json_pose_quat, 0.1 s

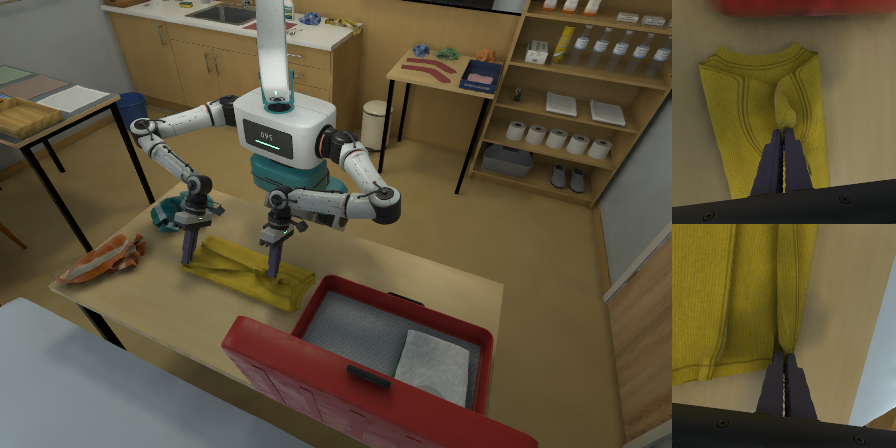R 515 -86 26, 54 6 -84, 84 9 54, 4. L 423 206 49, 36 5 -93, 93 11 36, 4. Base. Camera 977 731 968, -64 -35 -69, -50 86 3
{"right": {"position": [0.515, -0.086, 0.026], "rotation": [0.188, 0.639, 0.715, 0.210], "gripper": 0.004}, "left": {"position": [0.423, 0.206, 0.049], "rotation": [0.120, 0.654, 0.734, 0.138], "gripper": 0.004}, "base": [0.000, 0.000, 0.000]}

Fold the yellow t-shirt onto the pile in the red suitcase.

{"right": {"position": [0.514, -0.086, 0.025], "rotation": [0.196, 0.637, 0.713, 0.219], "gripper": 0.003}, "left": {"position": [0.419, 0.205, 0.043], "rotation": [0.127, 0.653, 0.733, 0.145], "gripper": 0.005}}
